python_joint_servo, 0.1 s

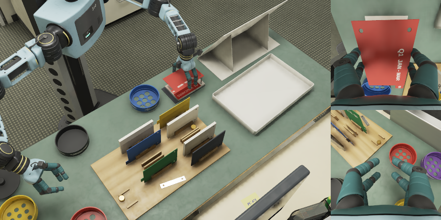R joints 86 112 -86 74 129 -64 30, 373 -675 173, 69 17 -71, 23 -97 0, 25, tips 19 -21 131, 19 21 131, -19 21 131, -19 -21 131. L joints 77 7 -71 59 -110 98 18, 563 34 77, 0 0 -100, 86 -51 -1, 100, tips 19 57 131, 19 -59 131, -19 -58 132, -19 59 132. Torso joints 631. Base. Camera 906 -973 1297, -23 53 -81, 92 40 0
right.servo_j([1.500, 1.947, -1.498, 1.289, 2.250, -1.121, 0.528])
right.gripper.move(0.025)
right.move_thumb(0.019, -0.021, 0.131)
right.move_index(0.019, 0.021, 0.131)
right.move_middle(-0.019, 0.021, 0.131)
right.move_ring(-0.019, -0.021, 0.131)
left.servo_j([1.349, 0.122, -1.240, 1.023, -1.919, 1.709, 0.309])
left.gripper.move(0.100)
left.move_thumb(0.019, 0.057, 0.131)
left.move_index(0.019, -0.059, 0.131)
left.move_middle(-0.019, -0.058, 0.132)
left.move_ring(-0.019, 0.059, 0.132)
torso.move(0.631)
base.move(0.000, 0.000, 0.000)

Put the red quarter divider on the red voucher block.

right.servo_j([1.501, 1.947, -1.499, 1.289, 2.251, -1.121, 0.526])
right.move_thumb(0.019, -0.020, 0.131)
right.move_index(0.019, 0.020, 0.131)
right.move_ring(-0.019, -0.021, 0.132)
left.servo_j([1.349, 0.126, -1.242, 0.986, -1.916, 1.698, 0.259])
left.gripper.move(0.086)
left.move_thumb(0.019, 0.046, 0.133)
left.move_index(0.019, -0.041, 0.134)
left.move_middle(-0.019, -0.041, 0.135)
left.move_ring(-0.019, 0.041, 0.135)
